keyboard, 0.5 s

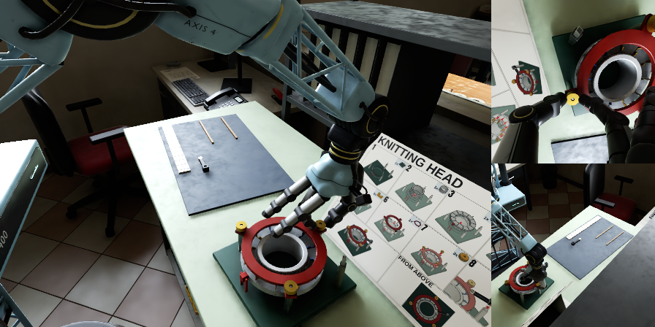R 176 514 508, -11 99 -3, -96 -12 -26, 20, tips 0 -23 176, 30 124 157, 0 20 179, -30 124 157. Base. Camera 632, 0 57 82, 100 0 0

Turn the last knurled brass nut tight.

> x18 thumb 0 17 -9 index 0 -13 10 middle 0 -25 -16 ring 0 -12 9
